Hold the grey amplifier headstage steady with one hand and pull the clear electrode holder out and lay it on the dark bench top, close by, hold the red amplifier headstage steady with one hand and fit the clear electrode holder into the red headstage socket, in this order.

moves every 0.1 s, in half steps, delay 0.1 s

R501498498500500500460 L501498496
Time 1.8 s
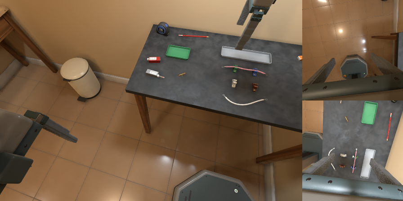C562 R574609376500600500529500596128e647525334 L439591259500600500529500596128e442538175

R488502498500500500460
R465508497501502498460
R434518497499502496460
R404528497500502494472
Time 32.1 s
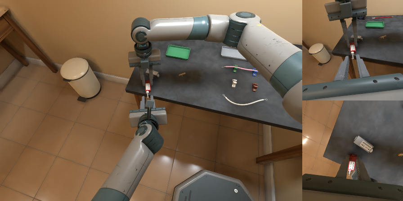C562 R483661360501599483600500505024e567595367 L484651333495556583600500507025e452593201

R506446513500520500500 L506436439
R511446529500538500500 L506450458
R518462546500560500500 L504472474
R520478560500574500500 L504486489
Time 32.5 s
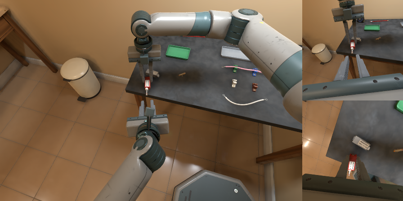C562 R484654363499599483600500493024e570592368 L485641324495556583600500506025e447587195

R523490565499584502500
R524494567499588502500
R523496569502590501500
R523496569502590501500e539474505
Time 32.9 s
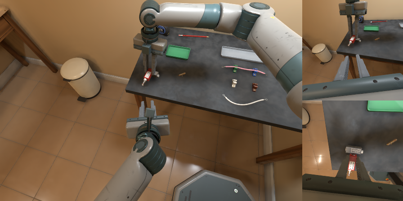C562 R487652374491598485586500448024e578588369 L485640323495556583600500506025e447586195

R525496570502592501500
R525496570500592500500
R525496570500590500500
R524496567502588501500
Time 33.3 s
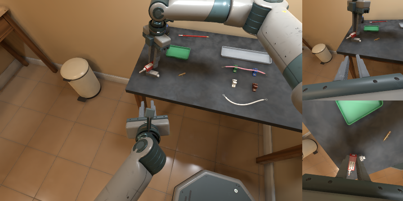C562 R491652386485599491549500413024e584584369 L485640323495556583600500506025e447586195

R521500562502582501500
R519508555502572501500
R516524541502554501500
R509540524502534501500
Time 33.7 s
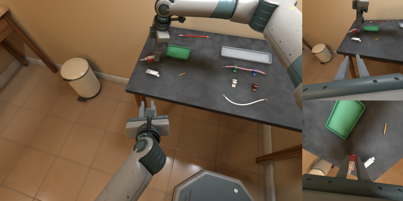C562 R495653396483599499506500400024e587582369 L485640323495556583600500506025e447586195

R506546508
R503538503
R503522499
R503510499500500500518
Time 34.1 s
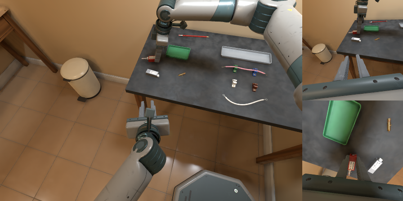C562 R495660398483599501495500400024e587584369 L485640323495556583600500506025e447586195

hold
hold
hold
hold
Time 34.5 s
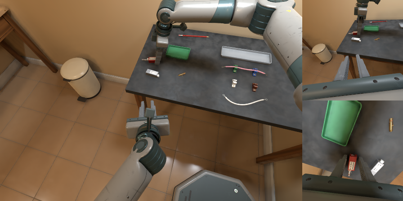C562 R495661398483599501496500400042e587584369 L485640323495556583600500506025e447586195

hold
R501476496
R501452496
R505422497
R511404498
R520398496
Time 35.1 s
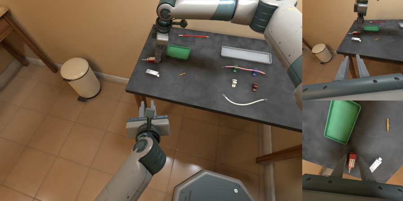C562 R496654398483599501496500400042e588581369 L485640323495556583600500506025e447586195

R525402496
R522422497
R516444497
R509468497
